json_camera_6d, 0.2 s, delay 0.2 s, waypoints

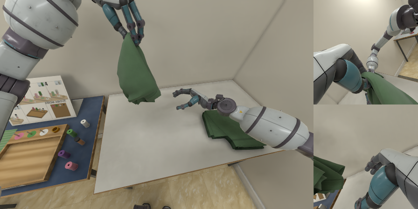R 127 -25 637, -94 27 22, -7 -76 65, 90, tips 22 3 153, 30 113 155, 6 114 154. L -81 -231 375, 38 73 57, -82 -3 58, 0, tips 21 -45 154, 25 -65 155, 6 -62 153. Base. Camera 660, 0 -65 -76
{"right": {"position": [0.127, -0.025, 0.637], "rotation": [-0.344, -0.593, -0.728, -0.067, -0.758, 0.649], "gripper": 0.090, "thumb": [0.022, 0.003, 0.153], "index": [0.030, 0.113, 0.155], "middle": [0.006, 0.114, 0.154]}, "left": {"position": [-0.081, -0.231, 0.375], "rotation": [-0.433, 0.686, -0.584, -0.817, -0.025, 0.576], "gripper": 0.000, "thumb": [0.021, -0.045, 0.154], "index": [0.025, -0.065, 0.155], "middle": [0.006, -0.062, 0.153]}, "base": [0.000, 0.000, 0.000]}

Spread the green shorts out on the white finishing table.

{"right": {"position": [0.121, -0.026, 0.636], "rotation": [-0.344, -0.592, -0.728, -0.067, -0.758, 0.648], "gripper": 0.089, "thumb": [0.021, 0.003, 0.153], "index": [0.030, 0.114, 0.155], "middle": [0.006, 0.113, 0.154]}, "left": {"position": [-0.081, -0.231, 0.374], "rotation": [-0.434, 0.686, -0.584, -0.817, -0.025, 0.577], "gripper": 0.000, "thumb": [0.025, -0.074, 0.142], "index": [0.029, -0.044, 0.146], "middle": [0.007, -0.055, 0.150]}, "base": [0.000, 0.000, 0.000]}
